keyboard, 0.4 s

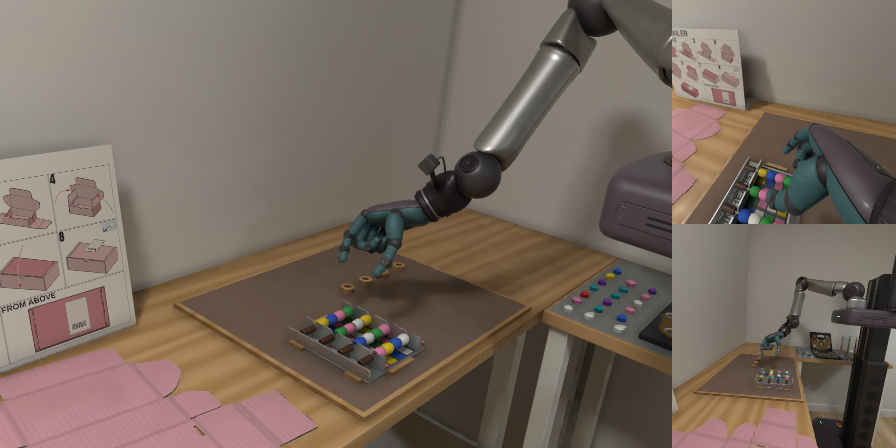R 82 454 1038, -39 82 -43, -75 -1 66, 38, tips 15 10 124, 15 83 126, 6 44 74, -10 40 66, -21 39 60. Base. Camera 593, 3 35 94, 100 -9 0

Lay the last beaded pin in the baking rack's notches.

> d16 r11 s6 x1
